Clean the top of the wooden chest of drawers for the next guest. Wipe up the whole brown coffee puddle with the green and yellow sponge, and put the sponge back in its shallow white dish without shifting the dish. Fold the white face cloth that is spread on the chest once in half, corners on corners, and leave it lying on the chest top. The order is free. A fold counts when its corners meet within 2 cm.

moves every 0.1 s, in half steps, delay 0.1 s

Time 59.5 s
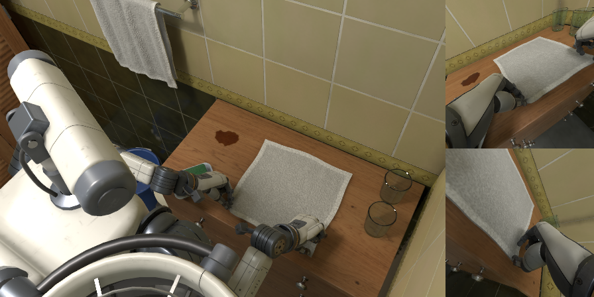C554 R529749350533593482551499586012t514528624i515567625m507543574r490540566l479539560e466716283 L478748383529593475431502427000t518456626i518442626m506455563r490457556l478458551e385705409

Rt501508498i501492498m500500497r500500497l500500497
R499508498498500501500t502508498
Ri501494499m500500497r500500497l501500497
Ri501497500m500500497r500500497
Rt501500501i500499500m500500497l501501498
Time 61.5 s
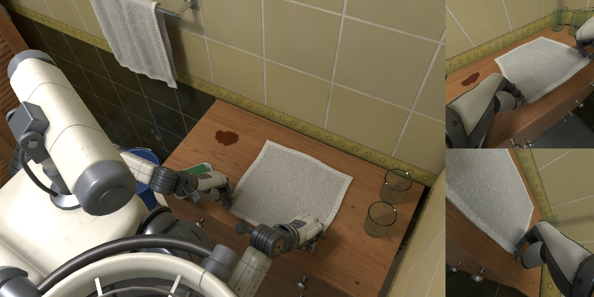C554 R529749350533592482551499586000t515539622i516556623m507545563r490543556l478542551e465716283 L478748383529593475431502427000t518456626i518442626m506455563r490457556l478458551e385705409

hold
hold
R502484503500500500500 L502486503
R506462508 L506464508500500500500
R511442514502500499500 L511442514502500496500
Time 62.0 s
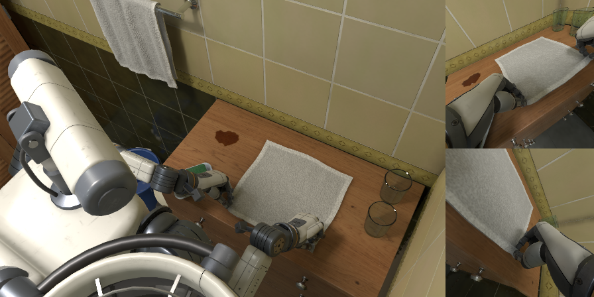C554 R529746351533592482551499586000t515539622i517555623m507545563r490543556l478542551e467717284 L479744383528593475431502427000t518456626i518442626m506455563r490457556l478458551e386704410

R513434520502500496500 L514434522
R520430532503500495500 L521430534503500498500
R530432545502502496500 L530432545502500496500e525464532
R540440558502502496500 L538440559502500496500e523460533
R546454568502500496500 L544454570502500496500e521464527
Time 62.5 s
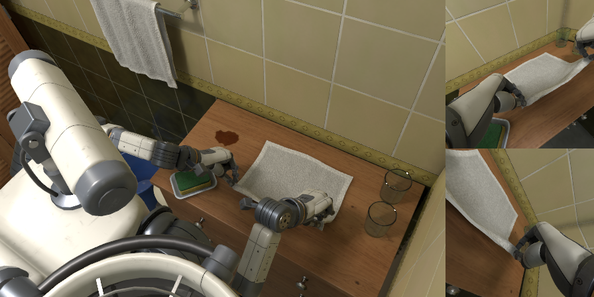C554 R536728361537592483552495585000t515539622i517555623m507545563r490543556l478542551e481719298 L485726394531592477431505427000t517456625i518443626m506455563r490457556l478458551e391696417

R551476575503500495500 L549476576503500495500e518474519
R552500576503500495500 L550500580503500495500e516482510
R548524571 L546524576e515492503
R545540567 L541540569500500497500e517498499
R537552557500500500500 L536552559499500498500
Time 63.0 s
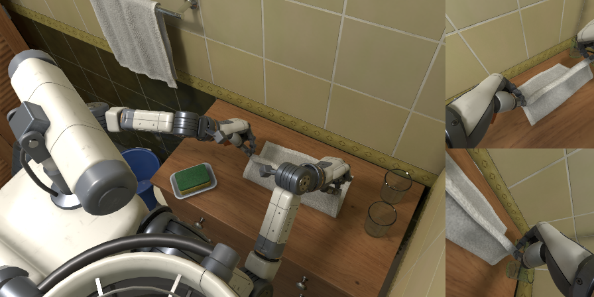C554 R549729381539591485551492586000t515539622i517555623m507545563r490543556l478542551e492718315 L498727414534591478431508428000t517456625i518443626m506455563r490457556l478458551e396692420

R533558548498500501500 L529558551498498501500
R528560542498500501500 L526562543497498502500
R524556537498500501500 L522558538497500502500
R519544531498500501500 L516546530
R514530522498500501500 L513530523498500501500i501519492
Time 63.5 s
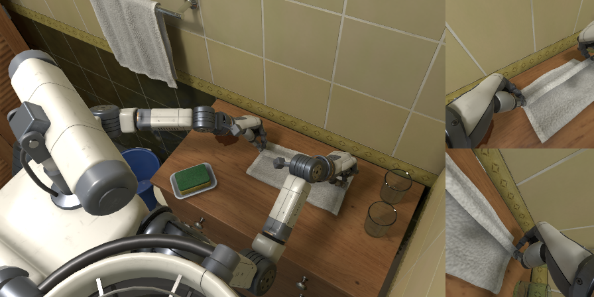C554 R556743393538591482551496586000t515539622i517555623m507545563r490543556l478542551e494715324 L505741425533591475431505428000t517456625i518443626m506455563r490457556l478458551e403693418

R509514511t501504499i501496499m500500502r500499502l500499501 L507516512t499490496i500511495m500500502r500501502l500501501
Rt500492501i499508501m499499507r500498506l501498505 Lt499508500i499497499m500501503r500502505l501502505
R500502500t499483502i498516502m499500507l501498507 Lt499522500i499487500m500501509r500504507l501502508
Rt499482502i498516502m500499508l500499506 Lt500520499i499484500m500501505r500502507
Rt500489501r500500502 Lt500516498m500500503
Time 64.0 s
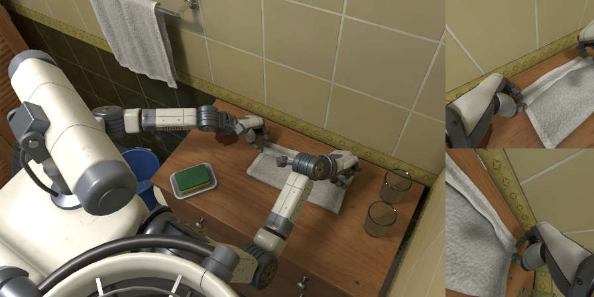C554 R557745394538591482551496586016t515525624i515569625m506544570r490541562l479539557e495715326 L506743427532591475431504428013t515472625i515432625m506456570r490460563l479461558e405693417

Ri500503500m500499504r500500502l500500502 Lt500507499i500496500m500500502r500500502l500500502
Rm500500502r500500502 Lt500503500m500500504r500500502
Rr500500502
Rr500500502
Rr500500502
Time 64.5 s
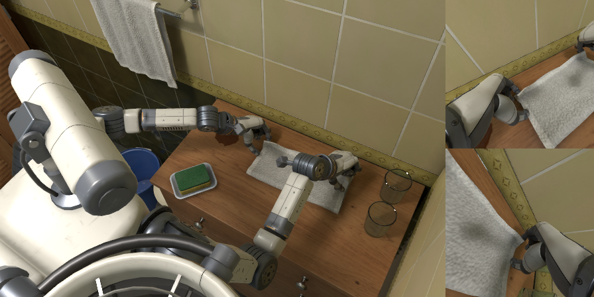C554 R557745394538591482551496586022t515521624i515572625m507543574r490540565l478539559e495715325 L506743427532591475431504427022t515479624i515428625m506456574r490460566l478461560e405693417

hold
hold
R507490509 L507490512
R512480519 L513478520
R511468517 L512460516
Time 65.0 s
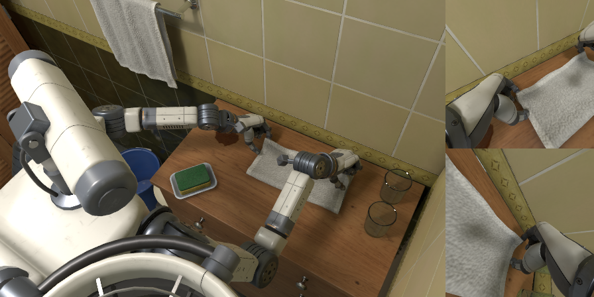C554 R559743396538591482552496586022t515521624i515572625m507543574r490540566l478539559e496714328 L508741429532591475431504428022t515479624i515428625m506456574r490460566l478461560e406692418

R505456509 L503448508t500505500i500494500
R495444494 L493446498503502500500t500517500i500482500
R484440480 L484452490504506499500t500521500i500480500e479478519
R472454461 L476464486509518498500
R463470443 L472476484513528497500
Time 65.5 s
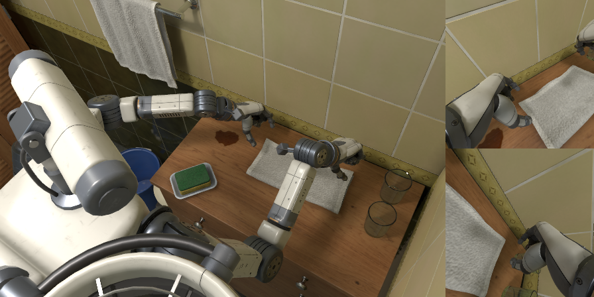C554 R556730393538591482551495586022t515521624i515572625m507543574r490540566l478539559e497713327 L505729428532592476427508432052t515499625i515407626m506456574r490460566l478461560e402686422

R455480433 L468484482516534498500i500498500
R454484432 L464488480518534496500
R453488430 L461490480518534496500
R454488432 L461492480516534498500
R455488433 L464490480516534498500
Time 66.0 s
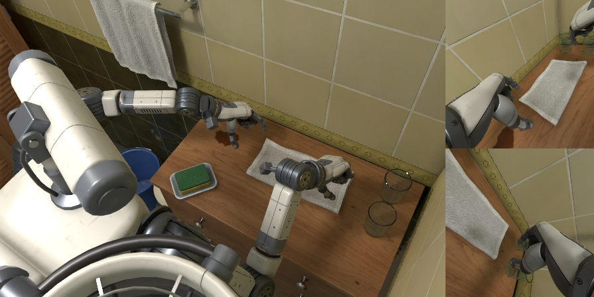C554 R544725374538591482551495586022t515521624i515572625m507543574r490540566l478539559e491718312 L495725423528595483410519461055t515501624i515405626m506456574r490460566l478461560e391682425

R460488440 L464490480516534498500
R469490453 L462492481516534498500
R477494467 L462492481518534496500
R489498483 L462492481518532496500
L462494481516532498500
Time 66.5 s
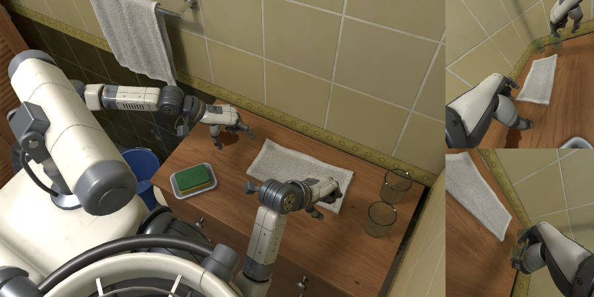C554 R537723363538591482552496585022t515521624i515572625m507543574r490540566l478539559e486719302 L485723418526596491404526494055t515501624i515405626m506456574r490460566l478461560e381677427

L462496481516534498500
L462496481518534496500
L462498481518534496500
L462498481516534498500
L462500481516534498500
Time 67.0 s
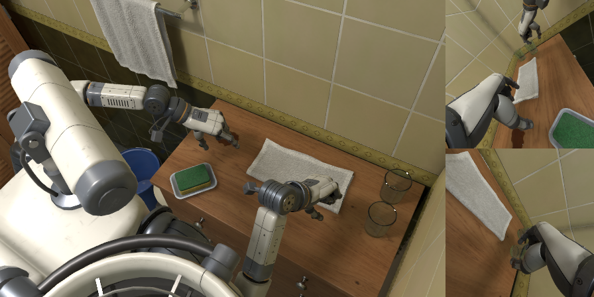C554 R537723363537591482552496585022t515521624i515572625m507543574r490540566l478539559e486719303 L475722413527596498408527528055t515501624i515405626m506456574r490460566l478461560e373673427

L462502481518534496500
L461502482519534498500
L461504482519534498500
L462506481516534498500
L461506482516534498500
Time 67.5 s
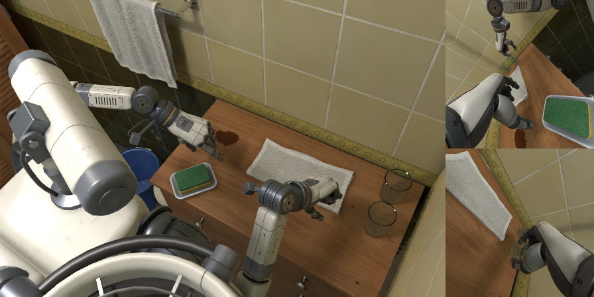C554 R537723363537591482552496585022t515521624i515572625m507543574r490540566l478539559e486719303 L464723409530595505423522559055t515501624i515405626m506456574r490460566l478461560e366672425

L461506482518534496500
L461508482518534496500
L461508482519534498500
L459508484519534498500
L461508482516532498500
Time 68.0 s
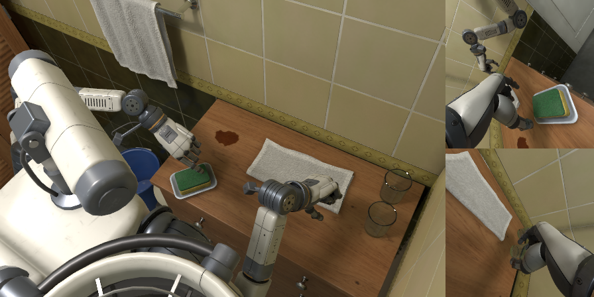C554 R537723363537591482552496585022t515521624i515572625m507543574r490540566l478539559e486719303 L454725404536593511446511583055t515501624i515405626m506456574r490460566l478461560e360671422

L461508482516532498500
L465508484516530498500
L470506488513526497500e486488495
L481504492507516499500
hold
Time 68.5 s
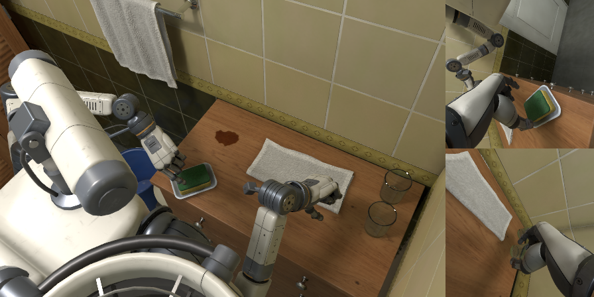C554 R537723363537591482552496585022t515521624i515572625m507543574r490540566l478539559e486719303 L445727401541590513469501595055t515501624i515405626m506456574r490460566l478461560e355669421

hold
hold
L509516505
L517534509500502500500
L520542510
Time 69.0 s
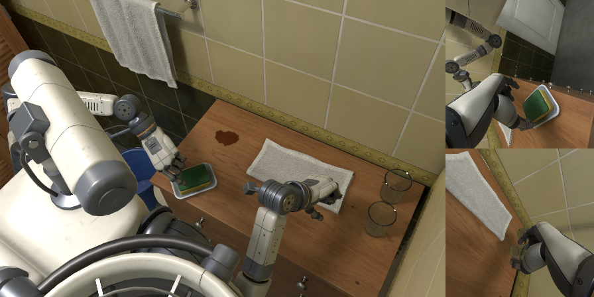C554 R537723363537591482552496585022t515521624i515572625m507543574r490540566l478539559e486719303 L447730402540591512469501595055t515501624i515405626m506456574r490460566l478461560e358671421

L519540508500502500500
L518540506
L518538506
L516536505
L512530503
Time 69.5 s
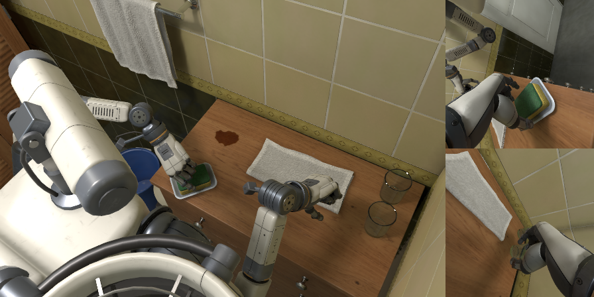C554 R537723363537591482552496585022t515521624i515572625m507543574r490540566l478539559e486719303 L452741403540591512470501595055t515501624i515405626m506456574r490460566l478461560e364677423

L507518502
hold
hold
Lt500494500i500505500
Lt500488500i500511500
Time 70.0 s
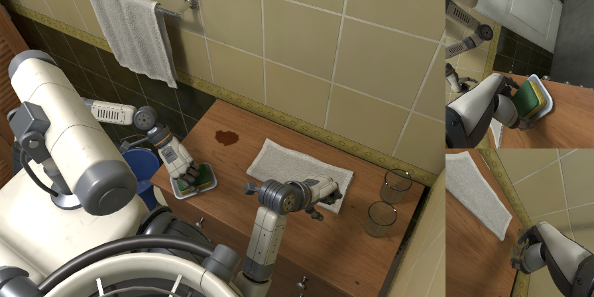C554 R537723363537591482552496585022t515521624i515572625m507543574r490540566l478539559e486719303 L453743404541591512470501595053t515500624i515407626m506456574r490460566l478461560e365678423

Lt500488500i500511500
Lt500489500i500511500
Lt500495500i500506500
Lt500495500i500506500m500500499r500500499l501500499
Lt501488499i501513499m500500497r500500497l501500497
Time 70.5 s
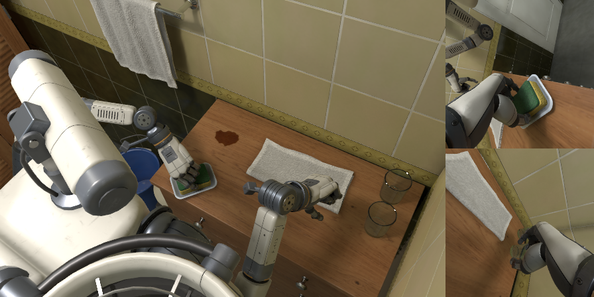C554 R537723363537591482552496585022t515521624i515572625m507543574r490540566l478539559e486719303 L453743404541591512470501595035t515488625i515419626m506456574r490460566l479461560e365678423

Lt501482497i501518497
Lt501482497i501518497m500500497r500500497l501500497
Lt501483497i501516497m500500497r500500497
Lt501488498i501511498m500500497r500500497l500500498
Lt501492499i501507499m500500497r500500497l500500498
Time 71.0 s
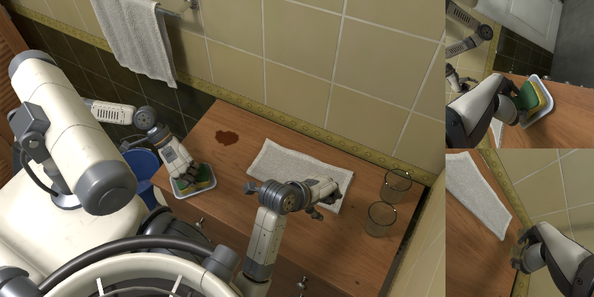C554 R537723363537591482552496585022t515521624i515572625m507543574r490540566l478539559e486719303 L453743404541591512470501595017t515476623i515431625m506456568r490460561l479461555e365678423

Lt501495500i501505500m500500497r500500497l500500498
L500498500t501498500i501503500m500500497r500499498l500499498
L500480500i500503500m500500499r500498500l500499499
L501460502t500497500m500500502l500499501
L510450510500496500500t500497500i500503500m500500503r499499502l500500502
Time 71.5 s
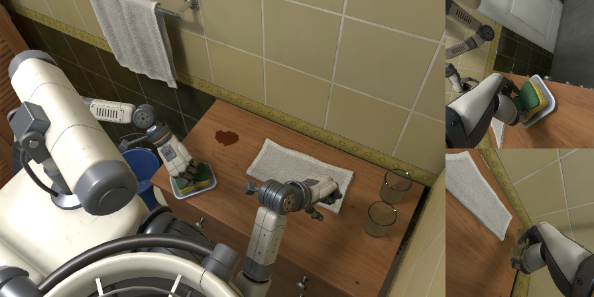C554 R537723363537591482552496585022t515521624i515572625m507543574r490540566l478539559e486719303 L453738404541591512470501595023t515479624i515428626m506456566r491459559l479460553e364676423

L523452520500492500500m500500504r499500503l500501503
L542472541502482499500m500500503r500501503e525488513
L561490562503474498500m500500503r500501503l501501502e539496515
L570502570502470496500t500496499l501500502e548506513
L574506572502468496500i500504499m500500502e554510511
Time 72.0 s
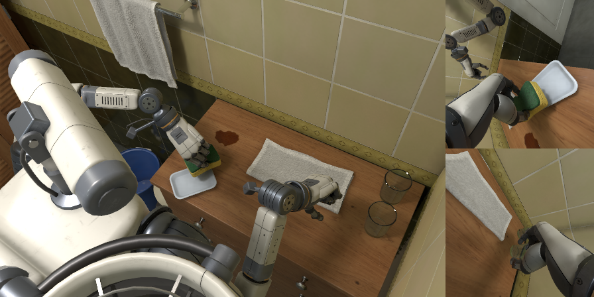C554 R537723363537591482552496585022t515521624i515572625m507543574r490540566l478539559e486719303 L466732416539590520453501588025t515481625i515426626m507456571r490460563l479461557e372675426

L572506573503468498500r500500501e556508510
L570508570503470498500e558510506
L560518560505472496500t500495500m500500501r500500501e550510502
L546530546503478498500l500500501e542514498
L529540531503488498500e533520494
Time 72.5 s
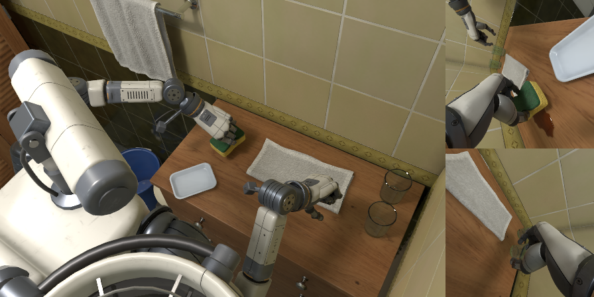C554 R537723363537591482552496585022t515521624i515572625m507543574r490540566l478539559e486719303 L483736433534589531431501573026t515482625i514426626m507457573r490460565l479460558e387678427

L519544521502496499500
L510542513
L505538506
L501524502
hold
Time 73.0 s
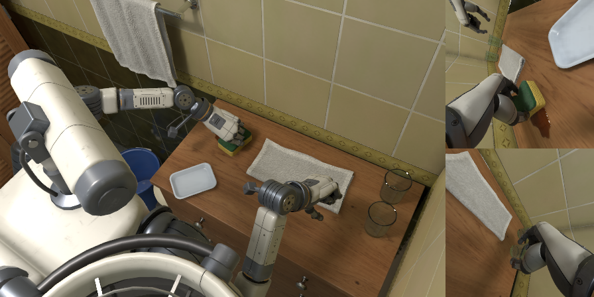C554 R537723363537591482552496585022t515521624i515572625m507543574r490540566l478539559e486719302 L486745437534588532430501571026t514482625i514425626m507457573r490460565l479460559e392683425

L498510501
hold
hold
L484506512
L470506526
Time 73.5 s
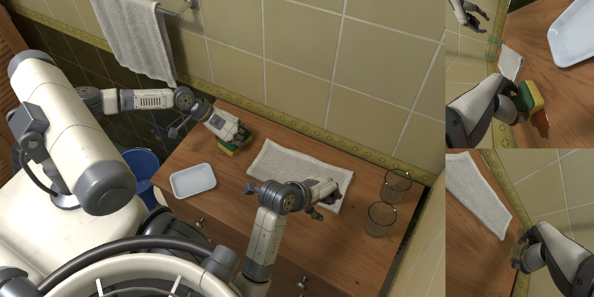C554 R537723363537591482552496585022t515521624i515572625m507543574r490540566l478539559e486719302 L485745437534588532430501572026t514481625i514424626m507457573r490460565l479460559e391683425

L460506539
R498500501 L453506544
L453506544
L454506541
L457506523
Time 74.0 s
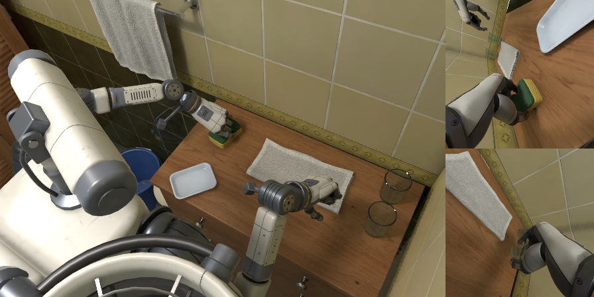C554 R537723363537591482552496585022t515521624i515572625m507543574r490540566l478539559e486719302 L475745447535588532430502572025t514480625i514423626m507456573r490460565l479460559e385683425

L467506500
L494506479e490492503
L523508464
L537506456
L540504451
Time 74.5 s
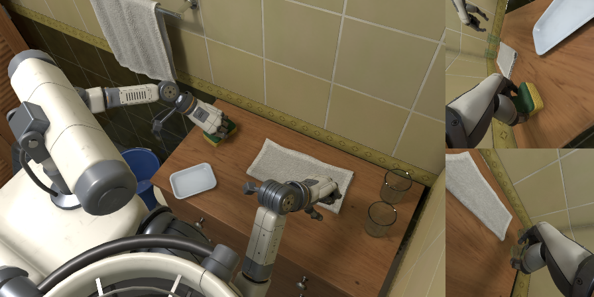C554 R537723363537591482552496585022t515521624i515572625m507543574r490540566l478539559e486719302 L477745442534588533430501571028t512484625i514426626m507457573r490460565l479460559e384682425

L540500451i501504500
L537492456
L521470468
L503450478e490468513
L480448478500506500500
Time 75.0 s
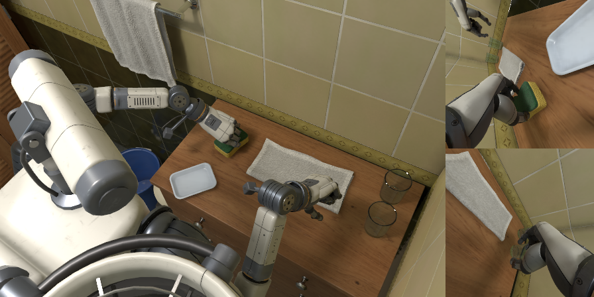C554 R537723363537591482552496585022t515521624i515572625m507543574r490540566l478539559e486719303 L482739433534588532430500572027t514483625i515425626m507457573r490460565l479460559e387679427

L466456466498514501500
L449478448497524502500
L434494435497530502500
L425504427495534504500
L427506425495534504500
